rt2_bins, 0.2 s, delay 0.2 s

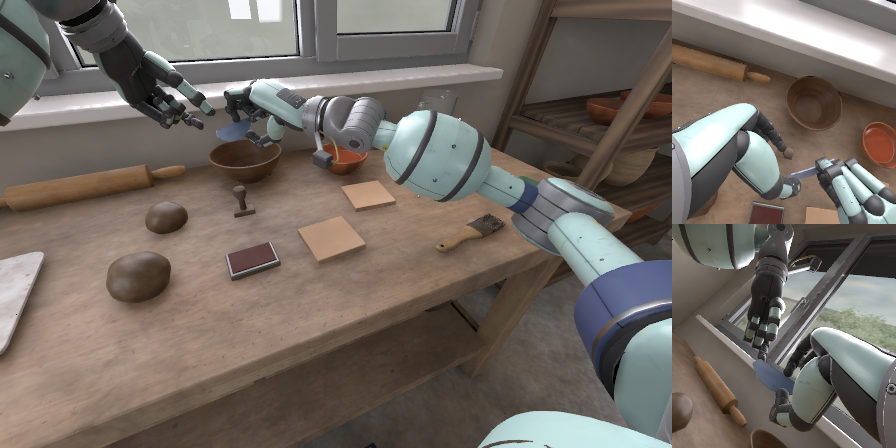R 645 -77 190, 62 53 -58, 35 47 81, 10, tips 18 29 107, 18 63 109, 6 44 67, -10 42 60. L 635 -18 221, -15 -70 -70, -75 -38 55, 26, tips 15 -18 124, 15 -75 125, 6 -43 74, -10 -40 66. Camera 126 -34 363, 72 -32 -62, -40 -92 1

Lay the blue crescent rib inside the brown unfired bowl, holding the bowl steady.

0 127 128 128 128 128 128 239 128 128 128 128 128 128 128 128 128 128 128 128 128 128 128 128 128 128 185 128 128 128 128 128 128 128 128 128 128 128 128
